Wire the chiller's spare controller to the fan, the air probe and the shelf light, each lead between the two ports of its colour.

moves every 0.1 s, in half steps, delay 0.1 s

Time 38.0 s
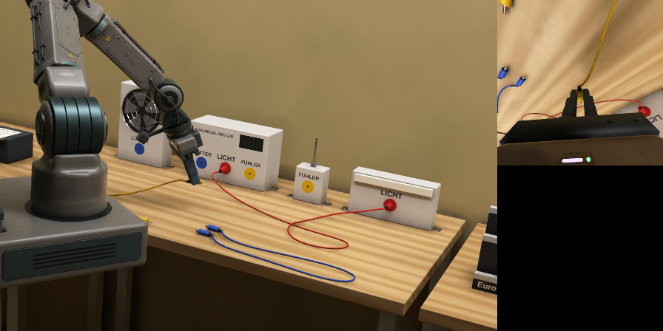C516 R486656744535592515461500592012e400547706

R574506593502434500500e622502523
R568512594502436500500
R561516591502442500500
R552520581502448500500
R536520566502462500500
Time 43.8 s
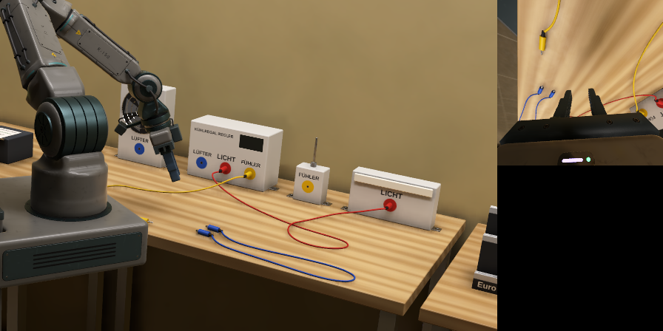C516 R471651726538592503494499600032e383547697

R439534424498546498500
R453540440498536500500
R468538458498524502500
R482532475498514502500
R492520489500506500500
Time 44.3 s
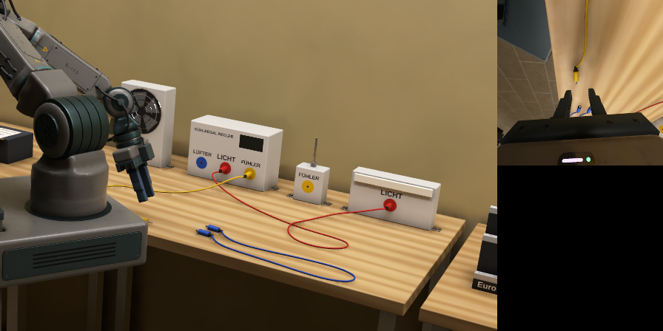C516 R458660710538592490526500596032e366558691

R498510498500502500500
R500504500
hold
hold
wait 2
R498506500500502500500
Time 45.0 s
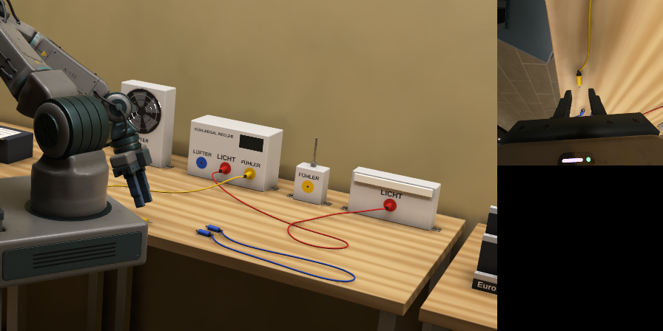C516 R457662709537592489528500596032e365560691

R496516499500504500500e495518505
R496528501500506500500e496526512
R496538501500506500500e499528518
R498536502500504500500e503526519
R498530502
